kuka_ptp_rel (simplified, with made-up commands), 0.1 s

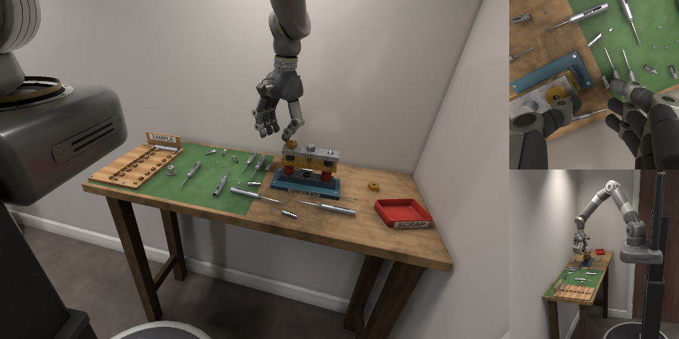R joints 57 44 29 103 -40 47 -82, 518 -302 972, 2 4 -100, 56 83 4, 38, tips 0 -31 175, 30 30 178, 0 30 178, -30 30 178. Torso joints 887. Base. Camera -189 -354 1254, 85 14 -51, 18 -98 2

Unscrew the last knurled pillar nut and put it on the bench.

PTP_REL {A1 1.14, A2 -0.59, A3 -0.03, A4 1.29, A5 0.16, A6 -0.77, A7 -0.50}
GRIP(36.1)
